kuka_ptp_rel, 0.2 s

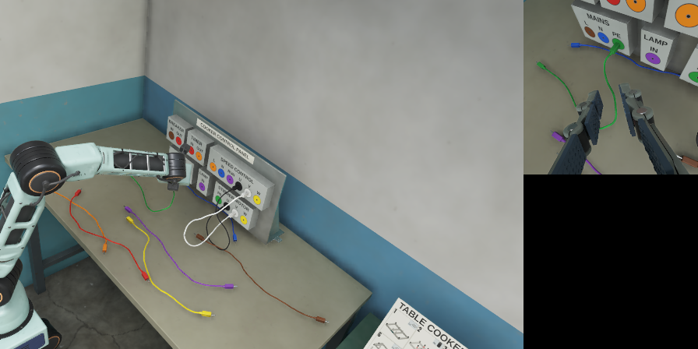R joints 40 16 31 98 40 48 -79, 615 33 170, 50 50 -70, 72 -70 1, 26. Torso joints 150. Base. Camera -176 -845 1072, 68 47 -57, 66 -72 20

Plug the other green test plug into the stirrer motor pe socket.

PTP_REL {A1 -3.78, A2 4.16, A3 1.69, A4 -3.01, A5 -2.65, A6 1.54, A7 -1.93}
